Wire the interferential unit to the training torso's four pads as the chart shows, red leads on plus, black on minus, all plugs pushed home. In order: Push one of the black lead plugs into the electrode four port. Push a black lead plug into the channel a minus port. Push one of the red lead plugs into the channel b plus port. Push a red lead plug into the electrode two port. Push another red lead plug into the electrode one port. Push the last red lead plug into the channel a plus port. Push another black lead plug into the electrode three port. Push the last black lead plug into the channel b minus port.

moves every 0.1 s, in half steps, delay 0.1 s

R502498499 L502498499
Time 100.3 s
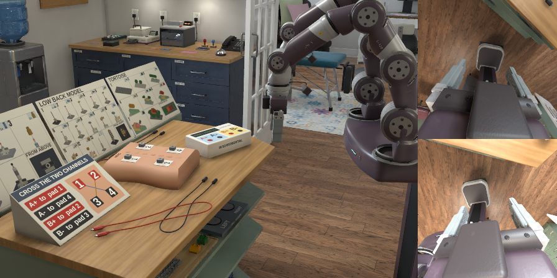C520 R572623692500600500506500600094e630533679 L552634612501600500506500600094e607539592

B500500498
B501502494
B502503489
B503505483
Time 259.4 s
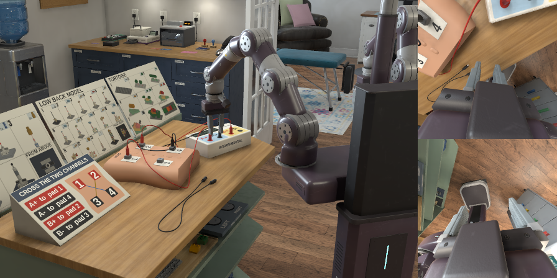C520 R654641707500600500597500524094e659549647 L507665703505600501594495534030e537568656

L492512460500446478500
L493512463500446478500
L493512463500448478500
L491512464501448479500
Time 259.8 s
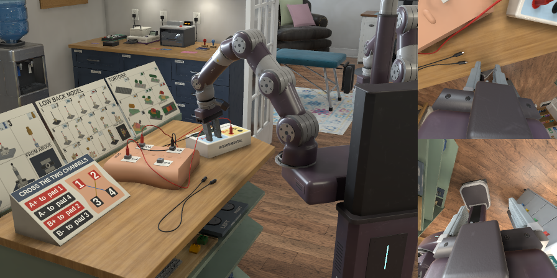C520 R654641707500600500597500524094e659549648 L505668695521598506572481567030e531569651

L492514466499446480500
L492514466499446480500
L493514468501448479500
L491512469501448479500
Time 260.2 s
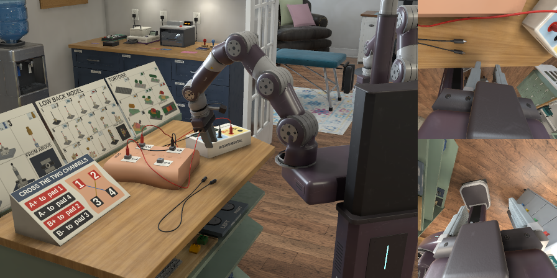C520 R654641706500600500597500524094e659549648 L503671687531594516536473589030e525570646

L491514469498448479500
L491514469498448479500
L491516469499448480500
L491516469499448480500
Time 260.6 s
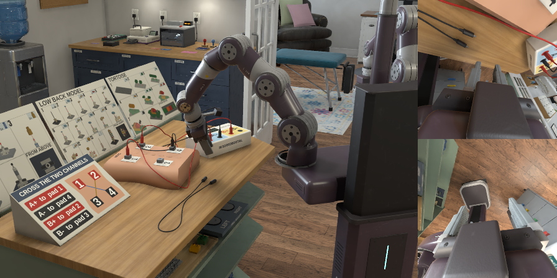C520 R654641706500600500597500524094e659549648 L501675681537588529494471595030e520571640

L491514469499446480500
L491516469499446480500
L490516469501448479500
L491518469501448479500
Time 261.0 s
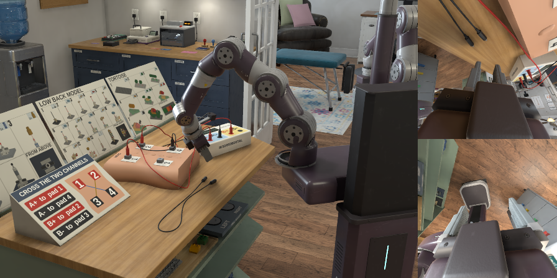C520 R654641706500600500597500524094e659549648 L499678675535583543453475585030e516573634

Re502500499 L490518469499448480500e477506471
L491518469499448480500
L490520469501448479500
L490522469501448479500
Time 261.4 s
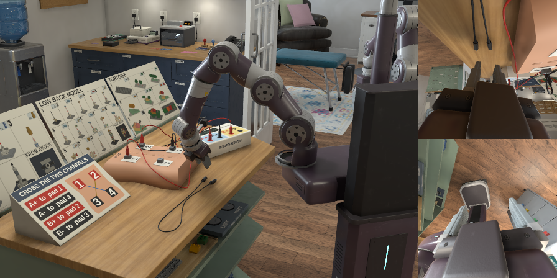C520 R653641706500600500597500524094e659549648 L496683668528578556421486560030e511575627

L490522471500454482500
L494520474500464487500
L495518480500476491500
L497514488500488496500
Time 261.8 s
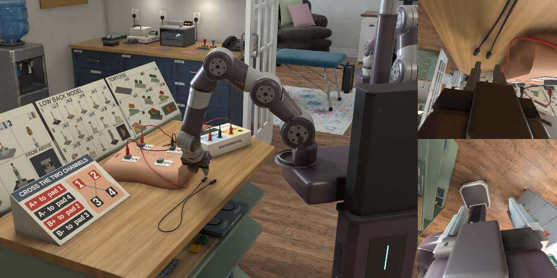C520 R653641706500600500597500524094e659549648 L494688662518575564405498530030e507579621

L500508496499494498500
L502500499500498500500
hold
L502498499
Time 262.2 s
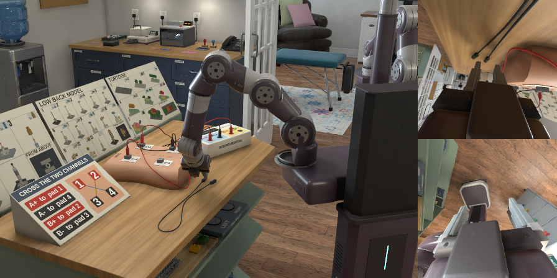C520 R653641706500600500597500524094e659549648 L493690661516574565403500524030e506581620

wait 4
L500498500
hold
hold
hold
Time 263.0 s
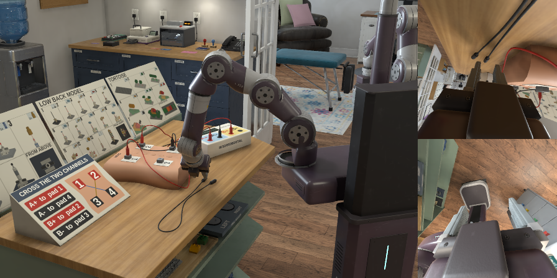C520 R653641706500600500597500524094e659549648 L493690661516574565403500524030e506581620

L507504514500498500500
L511512532500496500500
L513522545500492500500
L513528549500492500500
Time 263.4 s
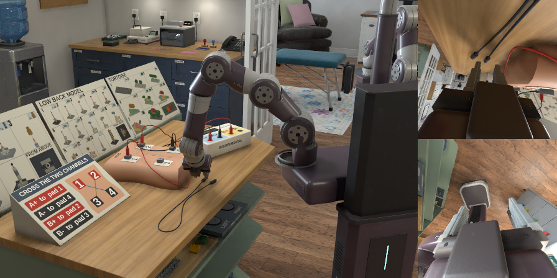C520 R654641706500600500597500524094e659549648 L494692666515574565402500522030e505582622

L511528541500494500500
L510528531501494502500
L507522519
L503516507
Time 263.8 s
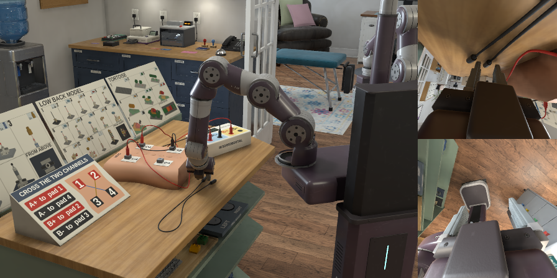C520 R653641706500600500597500524094e659549648 L497699674512574566402500517030e504587630

L503510501
L502506499
hold
L502506499499500498470
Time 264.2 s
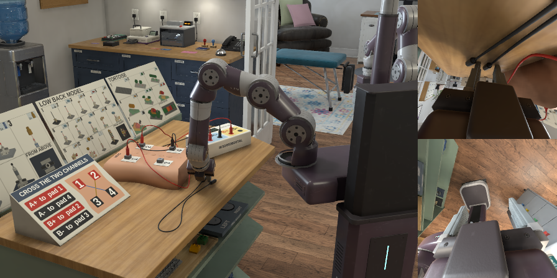C520 R654641706500600500597500524094e659549648 L497700674511574566401500517030e503589631

hold
L494506501499498503500
hold
hold
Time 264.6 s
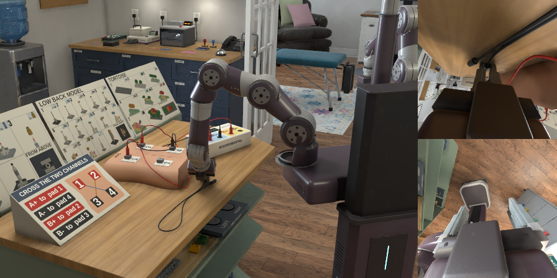C520 R654641706500600500597500524094e659549648 L497700674512574567401500517012e503589631

L496506502
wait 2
L495478503
L490448503496500502500
L487426500492506502500
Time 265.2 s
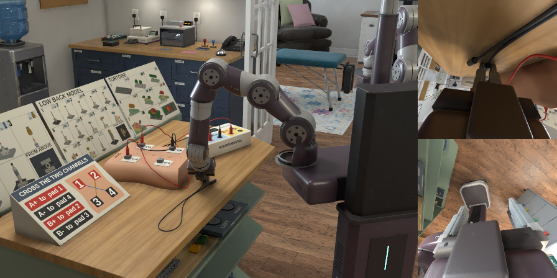C520 R654641706500600500597500524094e659549648 L497698674511574566401500517012e504587631

L482420500486512503500
L479432502479518503500
L475444503474522506500
L470454503470524508500
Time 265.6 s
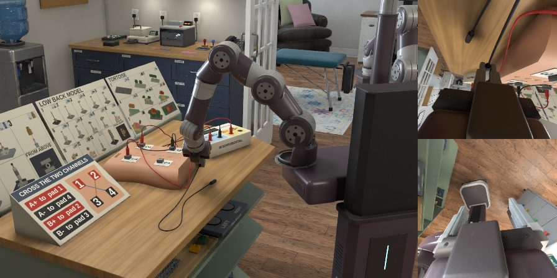C520 R654641706500600500597500524094e659549648 L493683675514580558403500524012e513574631

L470458503468526511500
L470460501465528515500
L467464501462530518500
L463466502460532522500
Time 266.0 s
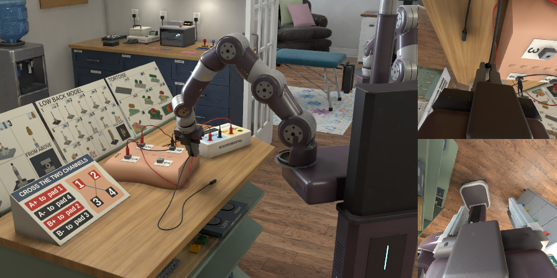C520 R653641706500600500597500524094e659549648 L486674676516592535409500542012e519569635

L463468502459534526500
L464474500460534528500
L464476500464534531500
L462478500466536535500
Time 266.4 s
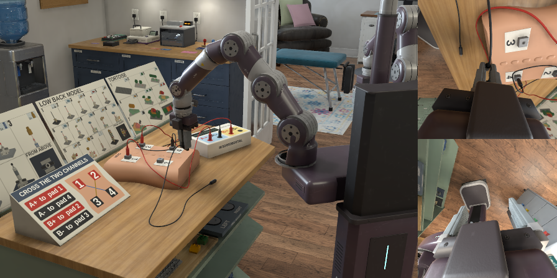C520 R653641707500600500597500524094e659549648 L478668676504600505423500564012e523569643

L462482500467536536500
L462484500469534537500
L464486500473534540500
L463490498475534541500
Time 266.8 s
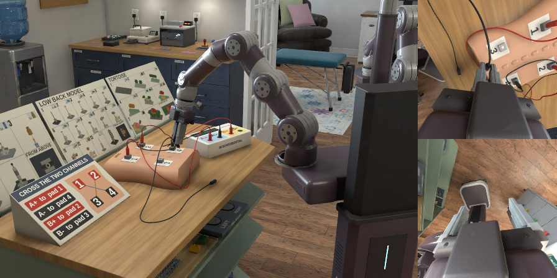C520 R654641707500600500597500524094e659549648 L470665677477596484442500581012e526569649

L463492498478534542500
L466494499482532540500
L470498501485530538500
L471504501489526532500
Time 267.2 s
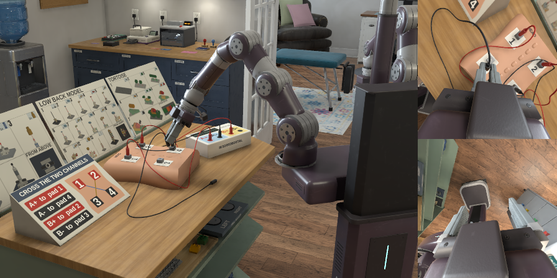C520 R654641706500600500597500524094e659549647 L462664677447582479464500593012e530569652

L476510501493522528500
L483516502496514520500
L489518501496508511500
L496514500498504505500
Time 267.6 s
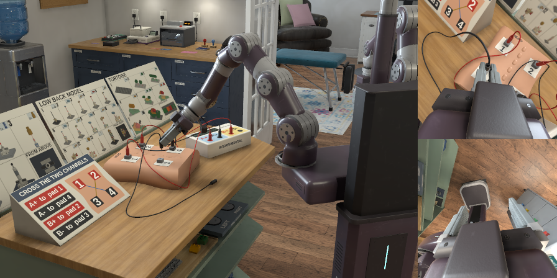C520 R654641706500600500597500524094e659549648 L457666678429569485478500598012e529572654

hold
hold
L503498496
hold
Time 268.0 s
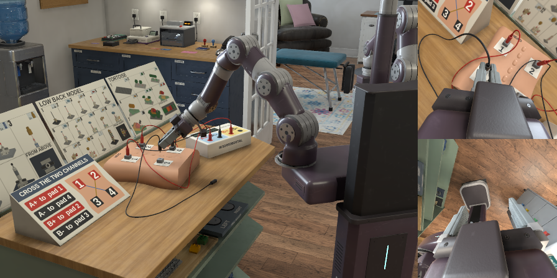C520 R654641707500600500597500524094e659549648 L456668678427567485480500598012e528574655

hold
hold
L501506497
L501512497
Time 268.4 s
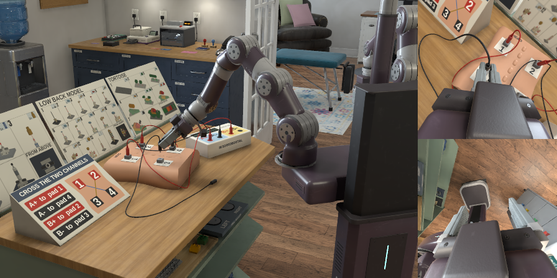C520 R654641707500600500597500524094e659549648 L456668678428567485480500598012e528574655

L499518498
L499518498
L501514497
L504510498
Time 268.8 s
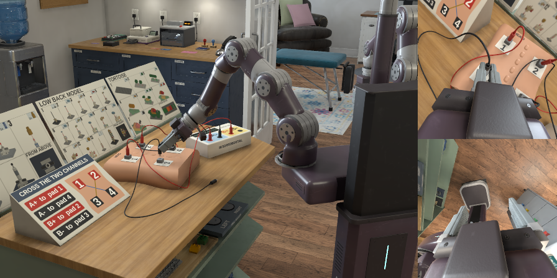C520 R654641707500600500597500524094e659549648 L456672677428567485480500598012e526576657

L504508498
L502508499
L502508499
L502508499
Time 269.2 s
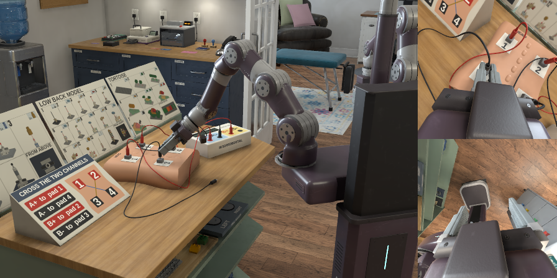C520 R654641706500600500597500524094e659549648 L456674677427567485480500598012e525578657

hold
L501504497
L501504497501500497500
hold
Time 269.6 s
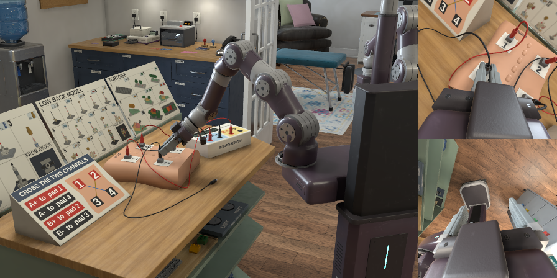C520 R654641706500600500597500524094e659549648 L456675677427567485480500598012e525579658

hold
L502510499
L502518499
L502522499
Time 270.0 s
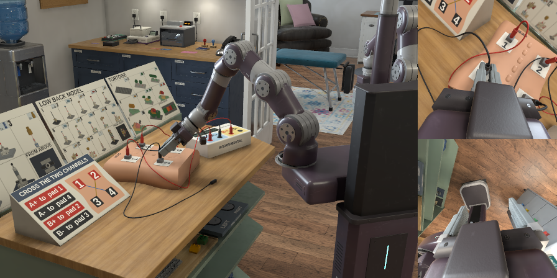C520 R654641706500600500597500524094e659549648 L456676678427567485480500598012e525579658

L501524497
L499518498
L501518497
hold
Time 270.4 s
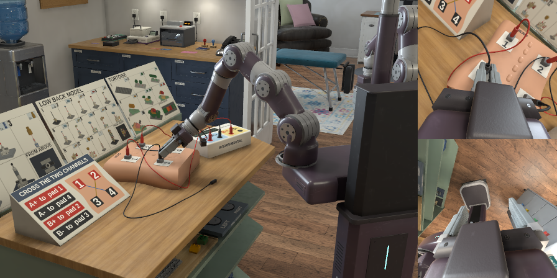C520 R654641706500600500597500524094e659549648 L456677678426566485480500598012e524580659

hold
L501508497
L501498497
L501496497
hold
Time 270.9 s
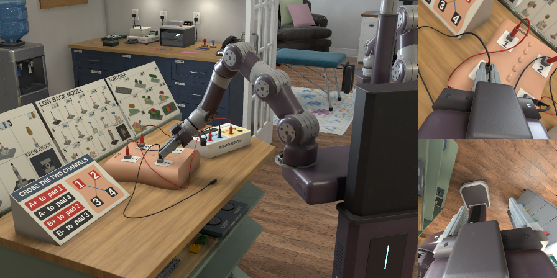C520 R654641706500600500597500524094e659549648 L456677678427567485480500598012e525580658

hold
hold
hold
L501498497
L501502497500500500518
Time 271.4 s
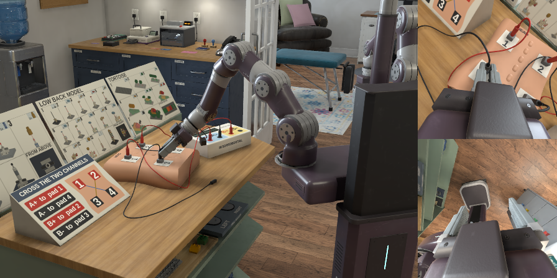C520 R654641707500600500597500524094e659549647 L456677678428568486480500598012e525579658

hold
hold
hold
L506496499
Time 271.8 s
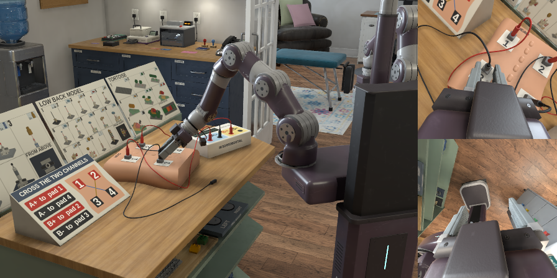C520 R654641706500600500597500524094e659549647 L456677677428568485480500598030e524580658

L529484504
L552470510502500495500
L566462512504500485500
L566462512504500476500
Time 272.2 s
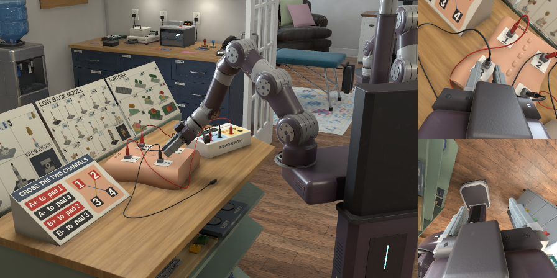C520 R653641707500600500597500524094e659549648 L461674679429569486480500598030e528576658

L546472509506498471500
L524484504506498471500
L513490500507500470500
L511492499507500470500
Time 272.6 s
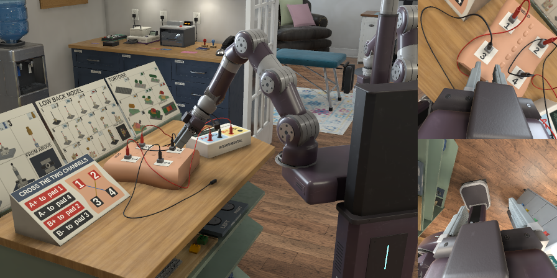C520 R654641706500600500597500524094e659549648 L471668681443581488479500598030e534568653

L511490499507500470500
L513490500507500468500
L514490502508500465500
L516488501508500463500
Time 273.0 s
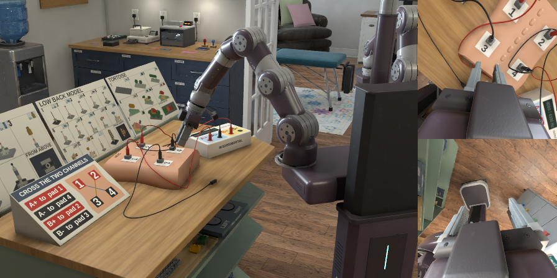C520 R654641706500600500597500524094e659549648 L474667681463592492479500598030e532566649

L521484498508500467500
L529482490507496474500
L537498475508482471500
L542514464511470463500
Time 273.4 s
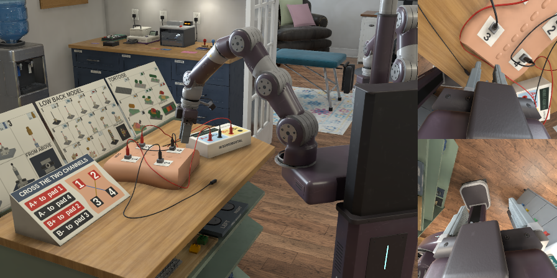C520 R653641707500600500597500524094e659549648 L478664681485599497478500598030e529566646

L538526459514466460500
L534532459518464460500
L533536462521462461500
L531536463522462463500
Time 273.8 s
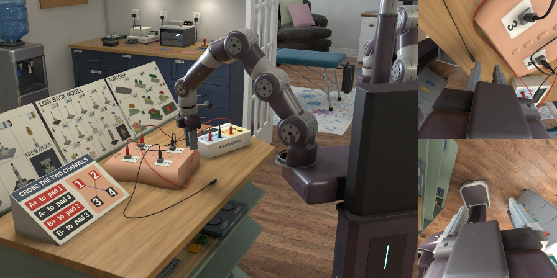C520 R654641707500600500597500524094e659549648 L486669673512599507456499590030e524567641

L530538461524464466500
L528540462526464467500
L528544462530464470500
L526544463529466473500
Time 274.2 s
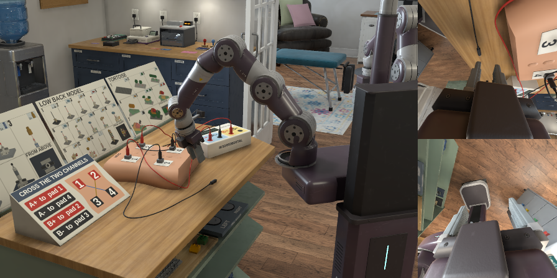C520 R654641706500600500597500524094e659549648 L492678665532590530432500574030e515572632

L524542466525470479500
L519538475522478485500
L514528484514486491500
L509518491
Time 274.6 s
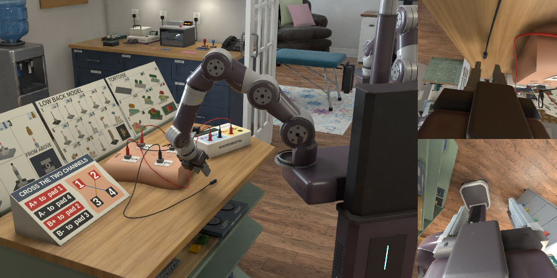C520 R653641706500600500597500524094e659549648 L496687659537576553418500557030e505580622

L505506496
hold
hold
L511504513500502500500
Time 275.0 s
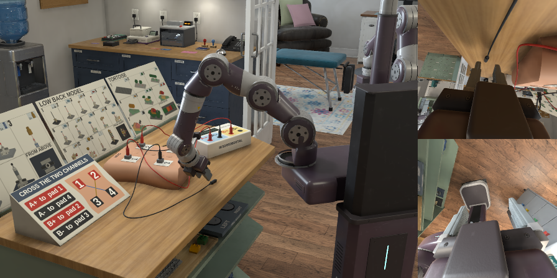C520 R653641706500600500597500524094e659549648 L497690658537574556416500555030e504583621

L521512525
L527522533500504500500
L527528538500504500500
L525530532500504500500
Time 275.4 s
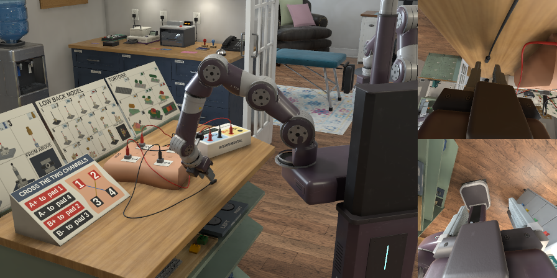C520 R653641706500600500597500524094e659549648 L501693662538574555417500556030e503584625

L521528525
L513522514501502502500
L507516505
L503510501
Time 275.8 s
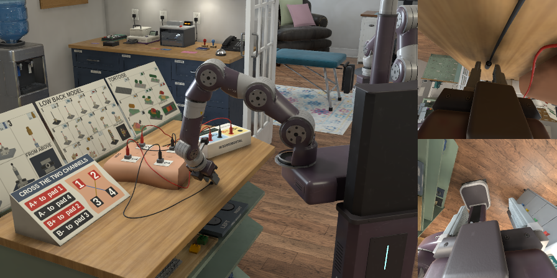C520 R653641706500600500597500524094e659549648 L505699668539574554419500559030e502589630

L503506501
hold
L503506501500500500471
hold
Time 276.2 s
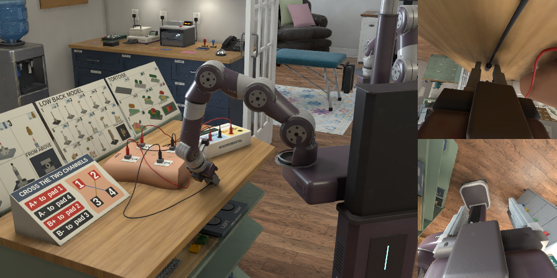C520 R654641706500600500597500524094e659549648 L505700668539574554419500559029e501590630

hold
hold
L498506505
hold
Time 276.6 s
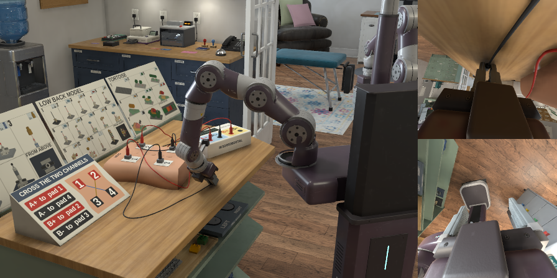C520 R654641706500600500597500524094e659549648 L505700667540574554419501559012e501590630

hold
L503488516499500503500
L507470532497502504500
L518448556491512509500
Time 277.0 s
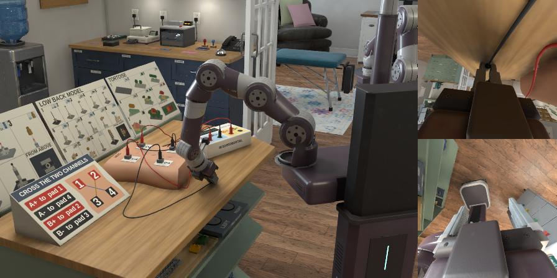C520 R653641706500600500597500524094e659549648 L506698670539575553419500559012e502589631

L528434575483524515500
L533434586477532520500
L532440589475536526500
L530446585476538529500
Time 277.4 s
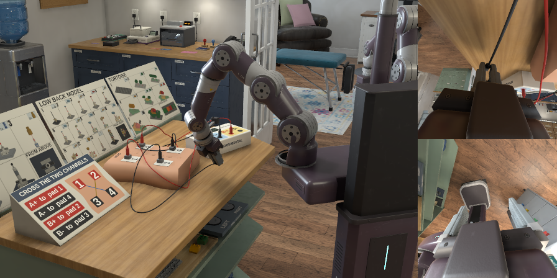C520 R654641707500600500597500524094e659549648 L511686686537586535432500573012e516577644

L529448584477538531500
L529452582479538535500
L528456580482538536500
L528460580484538537500
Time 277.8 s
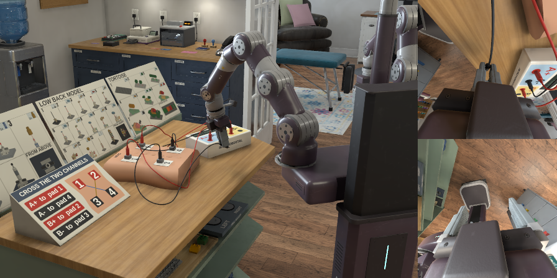C520 R654641707500600500597500524094e659549648 L517676704521597510456500590012e533571656

L527462578487538537500
L526466576490538538500
L526466576493540541500
L525470575497540539500
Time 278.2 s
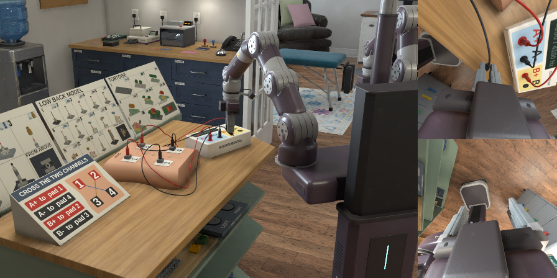C520 R654641707500600500597500524094e659549647 L523668721494600499483500599012e546572666

L523472575500538540500
L523476575502538541500
L524480577505540542500
L524484577508540540500
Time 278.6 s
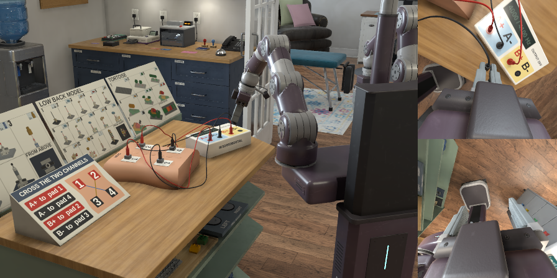C520 R654641707500600500597500524094e659549647 L528662738465593505512500599012e557576673

L524488577510540539500
L522498578513540540500
L521508579517538539500
L519528571516534532500
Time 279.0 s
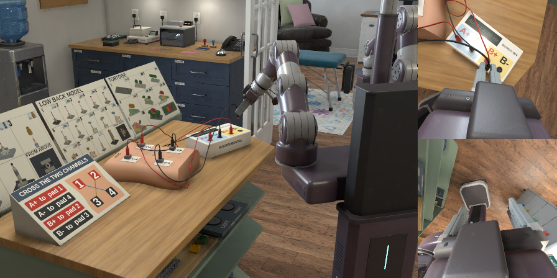C520 R654641707500600500597500524094e659549647 L533661755443579525540500591012e566581679

L517546558514528524500
L510550535509516514500
L502544513
L497528499
